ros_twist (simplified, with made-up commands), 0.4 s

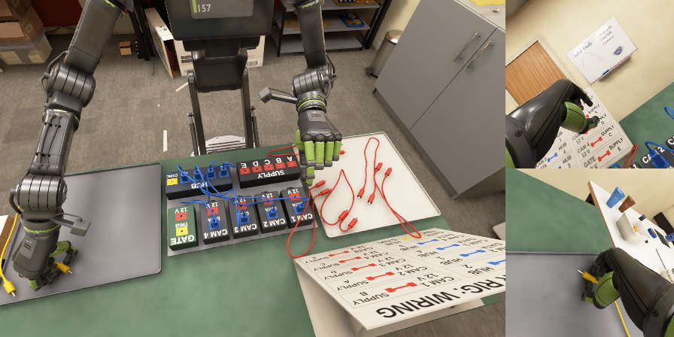R 585 -468 -1, 0 0 -100, 79 -61 0, 7, tips 17 31 106, 18 63 107, 6 43 75, -10 40 66, -21 39 59. L 570 98 229, 71 -15 -68, -66 17 -73, 12, tips 15 -27 124, 15 -66 125, 6 -43 74, -10 -41 66, -21 -39 59. Base. Camera 792 -79 625, -54 16 -82, 21 98 5

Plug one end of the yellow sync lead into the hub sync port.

right_twist: {linear: {x: -0.001, y: 0.001, z: 0.000}, angular: {x: 0.00, y: 0.00, z: 0.00}}
right_gripper: {position: 0.000}
right_thumb: {thumb_x: 0.000, thumb_y: 0.006, thumb_z: 0.000}
right_index: {index_x: 0.001, index_y: -0.009, index_z: 0.000}
right_middle: {middle_x: 0.000, middle_y: 0.000, middle_z: 0.000}
right_ring: {ring_x: 0.000, ring_y: 0.000, ring_z: 0.000}
right_little: {little_x: 0.000, little_y: 0.000, little_z: 0.000}
left_twist: {linear: {x: 0.000, y: 0.000, z: 0.000}, angular: {x: 0.00, y: 0.00, z: 0.00}}
left_gripper: {position: 0.013}
left_thumb: {thumb_x: 0.000, thumb_y: 0.000, thumb_z: 0.000}
left_index: {index_x: 0.000, index_y: 0.000, index_z: 0.000}
left_middle: {middle_x: 0.000, middle_y: 0.000, middle_z: 0.000}
left_ring: {ring_x: 0.000, ring_y: 0.000, ring_z: 0.000}
left_little: {little_x: 0.000, little_y: 0.000, little_z: 0.000}
cmd_vel: {linear: {x: 0.000, y: 0.000}, angular: {z: 0.000}}
